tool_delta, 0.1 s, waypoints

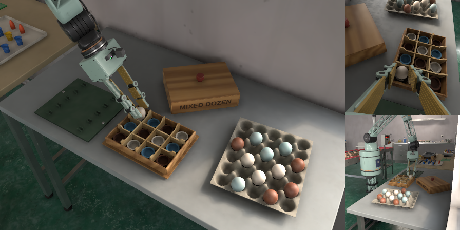R -113 818 821, 51 83 -23, -40 0 -92, 39. Base. Camera 876, 0 72 69, 100 -1 0

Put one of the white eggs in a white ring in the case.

R500500500500500500510 B500500500
